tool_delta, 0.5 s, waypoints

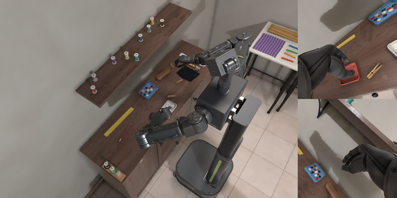R 115 1324 1157, -47 87 15, -83 -50 26, 4, tips 12 31 105, 20 47 105, 5 48 105, -9 34 56, -18 33 50. L -65 1563 857, 0 100 0, 90 0 -43, 16, tips 13 -19 105, 13 -59 105, 6 -37 62, -9 -34 56, -18 -33 50. Base. Camera 1903, -6 83 55, 100 7 0

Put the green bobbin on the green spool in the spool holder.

R499500500500500500501t500500499i501500501m500500500r500500500l500500500 L638521554500500531501t500500500i500501500m500501500r500500500l500500500 B500500500
